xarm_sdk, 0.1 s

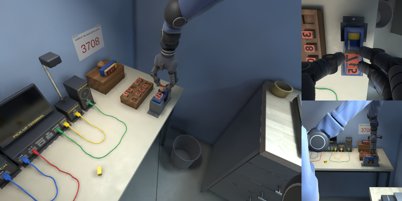R 457 -719 150, 0 0 -100, -98 18 0, 22, tips 0 -23 176, 15 21 178, -15 21 178. Base. Camera 344 -139 665, 19 -65 -74, -94 -34 6
arm.set_servo_cartesian([456.6, -719.1, 149.9, -179.9, -0.1, -100.4])
arm.set_gripper_position(122)
arm.move_thumb(0.0, -23.5, 176.3)
arm.move_index(15.2, 20.9, 177.9)
arm.move_middle(-15.2, 20.8, 178.1)
base.move(0.0, 0.0, 0.0)

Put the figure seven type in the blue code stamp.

arm.set_servo_cartesian([455.0, -719.2, 147.0, -180.0, -0.1, -98.5])
arm.set_gripper_position(39)
arm.move_thumb(0.0, -15.6, 173.1)
arm.move_index(15.2, 14.7, 175.9)
arm.move_middle(-15.2, 14.6, 176.0)
base.move(0.0, 0.1, 0.0)
